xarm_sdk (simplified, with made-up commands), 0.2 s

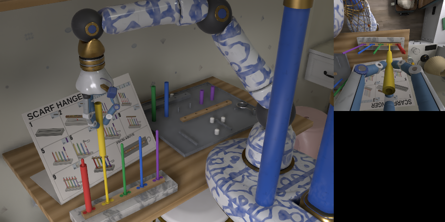R 258 463 324, -2 -1 -100, 50 87 -2, 12, tips 0 -15 146, 13 7 146, -11 6 146. Base. Camera -531 822 834, 70 -51 -49, -59 -81 0
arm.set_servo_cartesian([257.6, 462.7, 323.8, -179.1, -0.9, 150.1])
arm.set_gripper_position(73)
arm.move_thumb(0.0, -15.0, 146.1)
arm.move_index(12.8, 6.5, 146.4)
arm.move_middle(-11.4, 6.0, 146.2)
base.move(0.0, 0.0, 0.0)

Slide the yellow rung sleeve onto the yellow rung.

arm.set_servo_cartesian([258.2, 462.0, 293.7, -179.2, -0.9, 150.1])
arm.set_gripper_position(1)
arm.move_thumb(0.0, -7.6, 143.0)
arm.move_index(2.1, 0.1, 140.4)
arm.move_middle(-1.5, 0.9, 140.9)
base.move(0.0, 0.1, 0.0)
